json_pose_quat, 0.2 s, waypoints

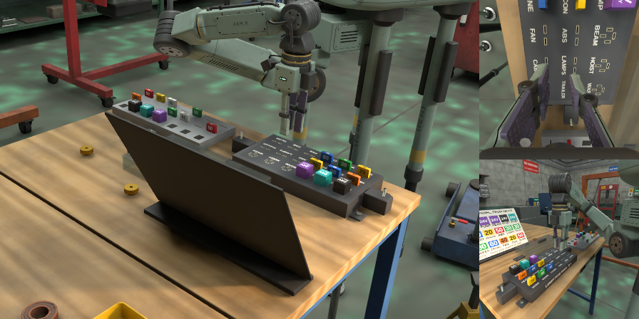R 408 217 961, 0 1 -100, 93 37 1, 25. Base. Camera 1104 1175 1487, -45 -76 -47, -87 49 5
{"arm": {"position": [0.408, 0.217, 0.961], "rotation": [0.002, -0.561, -0.828, -0.005], "gripper": 0.025}, "base": [0.000, 0.000, 0.000]}

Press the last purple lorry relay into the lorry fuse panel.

{"arm": {"position": [0.466, 0.129, 0.961], "rotation": [-0.002, -0.565, -0.825, 0.001], "gripper": 0.039}}
